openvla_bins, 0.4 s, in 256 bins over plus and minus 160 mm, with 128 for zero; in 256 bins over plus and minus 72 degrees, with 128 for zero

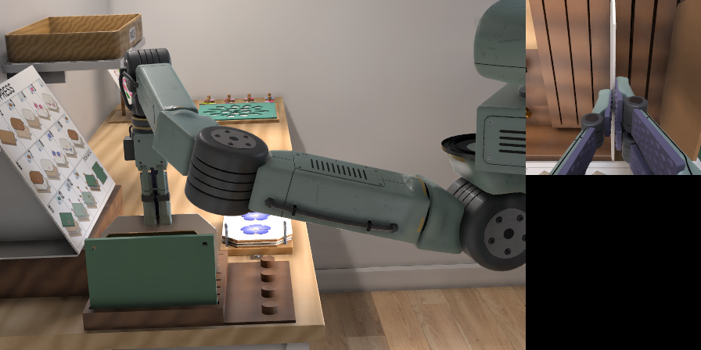R -177 67 1479, 3 96 27, 1 27 -96, 1. Base. Camera 587, -3 -96 -27

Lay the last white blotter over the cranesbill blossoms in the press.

128 105 124 129 127 129 0 128 128 128
